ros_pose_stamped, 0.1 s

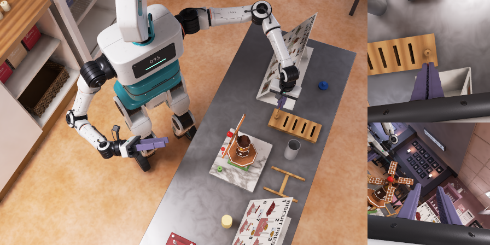R 436 -151 335, 54 80 24, 49 -54 69, 36. L 495 443 110, 1 -1 -100, -85 -52 0, 2. Base. Camera 1076 -358 1725, -42 20 -88, 55 83 -7
right_pose: {position: {x: 0.4363, y: -0.1513, z: 0.3345}, orientation: {x: -0.389, y: -0.476, z: -0.785, w: 0.073}}
right_gripper: {position: 0.0355}
left_pose: {position: {x: 0.4946, y: 0.4430, z: 0.1101}, orientation: {x: 0.871, y: -0.490, z: 0.006, w: 0.004}}
left_gripper: {position: 0.0018}
base: {forward: 0.0000, left: 0.0000, turn_left: 0.000}

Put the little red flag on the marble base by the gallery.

right_pose: {position: {x: 0.4360, y: -0.1514, z: 0.3347}, orientation: {x: -0.389, y: -0.476, z: -0.785, w: 0.073}}
left_pose: {position: {x: 0.4944, y: 0.4426, z: 0.1397}, orientation: {x: 0.876, y: -0.483, z: 0.006, w: 0.004}}
left_gripper: {position: 0.0035}
base: {forward: 0.0001, left: -0.0001, turn_left: 0.000}
